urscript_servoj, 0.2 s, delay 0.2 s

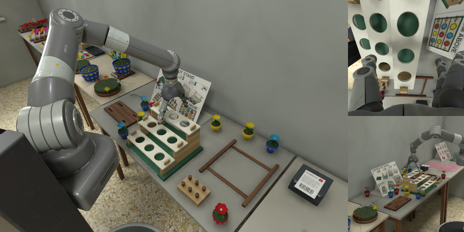R joints -33 68 -64 105 53 71 -53, 583 -118 201, 1 0 -100, 88 -48 0, 152, tips 0 -91 177, 30 122 159, 0 91 178, -30 122 159. Torso joints 926. Base. Camera -200 -419 856, 72 28 -63, 31 -95 -6
servoj([-0.5781, 1.1807, -1.1086, 1.8327, 0.9329, 1.2342, -0.9202])
rq_move(0)
set_thumb([0.000, -0.091, 0.177])
set_index([0.030, 0.122, 0.159])
set_middle([0.000, 0.091, 0.178])
set_ring([-0.030, 0.122, 0.159])
set_torso([0.926])
set_base([0.000, 0.000, 0.0000])

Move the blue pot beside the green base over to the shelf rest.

servoj([-0.6463, 1.1404, -1.1224, 1.8717, 0.9065, 1.2207, -0.9191])
rq_move(28)
set_thumb([0.000, -0.080, 0.175])
set_index([0.030, 0.124, 0.158])
set_middle([0.000, 0.078, 0.178])
set_ring([-0.030, 0.124, 0.156])
set_base([0.000, 0.000, 0.0003])
